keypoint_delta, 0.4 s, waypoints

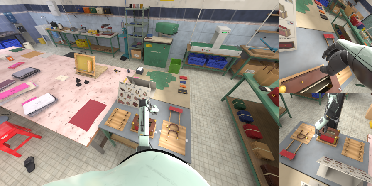R 114 828 509, -11 99 -5, 90 12 42, 31, tips 20 31 149, 31 81 150, 8 81 149, -13 48 80. Base. Head 23 46. Camera 1011, 0 72 70, 100 0 0

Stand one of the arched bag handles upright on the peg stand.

R662534496508491456473501483t500500500i500501500r500500500 B500500500
